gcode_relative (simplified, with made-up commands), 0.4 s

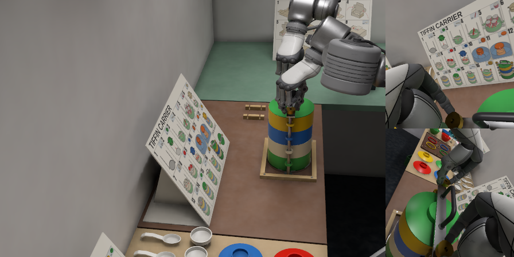R 559 -79 245, 0 0 -100, 35 94 0, 10, tips 15 30 134, 17 67 135, 7 47 78, -11 44 70. L 558 86 244, 0 0 -100, -83 -56 0, 12, tips 15 -30 134, 17 -68 135, 7 -47 77, -11 -44 69. Base. Camera 539 1319 950, 21 -82 -53, -98 -20 -7

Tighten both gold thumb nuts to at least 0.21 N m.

T1 G91 G1 X-0.8 Y-1.3 Z-1.3 A-0.2 B-0.3 C-23.2 S0.0
T1 M100 (thumb) -0.8 2.9 -1.2
T1 M100 (index) 0.2 -2.7 -1.6
T1 M100 (middle) 0.1 0.2 -2.2
T1 M100 (ring) 0.0 0.0 -2.7
T2 G91 G1 X-0.6 Y-0.3 Z-1.1 A0.0 B-0.3 C-20.0 S0.0
T2 M100 (thumb) -0.7 5.0 2.9
T2 M100 (index) -1.1 -3.4 2.3
T2 M100 (middle) 0.1 -0.2 -2.4
T2 M100 (ring) 0.0 -0.1 -4.0
